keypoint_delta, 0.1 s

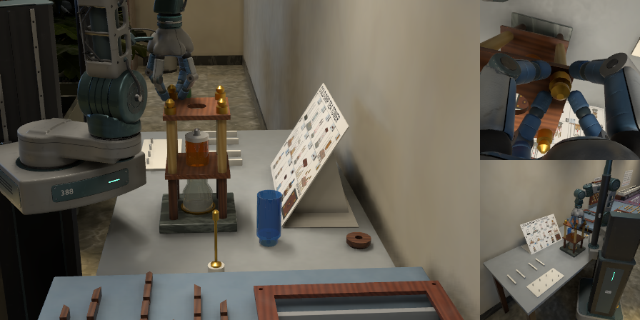R -167 421 1600, 0 100 0, 47 0 88, 38, tips 0 -28 158, 29 0 157, 0 28 158, -29 0 157. Base. Camera 1459, 0 35 94, 100 0 0

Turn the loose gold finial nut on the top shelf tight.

R500499500526501489474501512t500500500i501500500m500500500r500500500 B500500500
